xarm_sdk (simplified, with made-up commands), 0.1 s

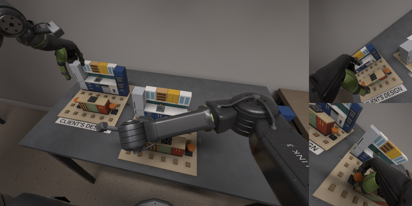R 360 125 82, 0 0 -100, 100 1 0, 24, tips 15 27 124, 24 67 125, 6 65 125, -10 42 56, -22 42 51. L 462 397 294, 0 -1 -100, -100 -2 0, 51, tips 15 -2 125, 15 -92 126, 7 -43 74, -10 -41 66, -22 -39 59. Base. Head 12 47. Camera 101 21 575, 66 14 -73, 21 -98 0
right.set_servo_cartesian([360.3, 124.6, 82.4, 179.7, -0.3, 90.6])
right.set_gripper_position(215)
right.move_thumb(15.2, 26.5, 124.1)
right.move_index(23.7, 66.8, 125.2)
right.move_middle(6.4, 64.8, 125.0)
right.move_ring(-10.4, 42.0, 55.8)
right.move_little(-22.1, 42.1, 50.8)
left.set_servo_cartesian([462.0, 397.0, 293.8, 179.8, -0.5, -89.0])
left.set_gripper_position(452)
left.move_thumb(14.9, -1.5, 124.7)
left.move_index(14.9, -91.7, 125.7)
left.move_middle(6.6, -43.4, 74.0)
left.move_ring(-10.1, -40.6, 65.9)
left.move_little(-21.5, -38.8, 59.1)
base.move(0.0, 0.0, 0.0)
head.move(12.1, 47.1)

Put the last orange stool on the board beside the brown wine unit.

right.set_servo_cartesian([359.6, 124.3, 78.3, 179.4, -0.8, 91.1])
right.set_gripper_position(84)
right.move_thumb(16.0, 38.8, 121.2)
right.move_index(22.7, 60.1, 123.4)
right.move_middle(6.3, 58.6, 122.9)
right.move_ring(-10.6, 42.2, 55.7)
right.move_little(-21.7, 42.1, 50.6)
left.set_servo_cartesian([462.1, 396.6, 293.9, 179.8, -0.4, -89.0])
left.set_gripper_position(449)
left.move_thumb(15.7, -2.1, 124.4)
left.move_index(14.9, -91.9, 125.7)
left.move_middle(6.5, -43.1, 74.5)
left.move_ring(-10.2, -40.7, 66.3)
left.move_little(-21.3, -38.8, 59.1)
base.move(-0.1, 0.0, 0.0)
